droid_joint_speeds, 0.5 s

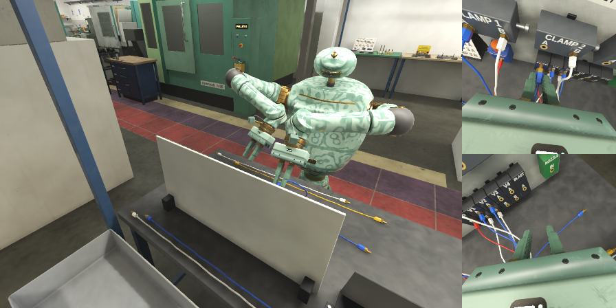R joints 128 30 -117 120 -142 97 -95, 522 -159 197, 60 -23 -76, -37 -93 -1, 31. L joints 116 14 -102 80 -133 84 -132, 656 49 240, 64 2 -77, 2 -100 -1, 15. Torso joints 306. Base. Camera 1212 276 701, -68 -52 -52, -60 80 -1

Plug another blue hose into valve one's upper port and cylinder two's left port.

[0.07, 0.08, -0.02, 0.09, 0.01, 0.06, 0.02, 0.72, -0.04, -0.07, 0.01, -0.19, 0.04, -0.06, -0.10, 0.93, 0.000, 0.000, 0.000, 0.000]
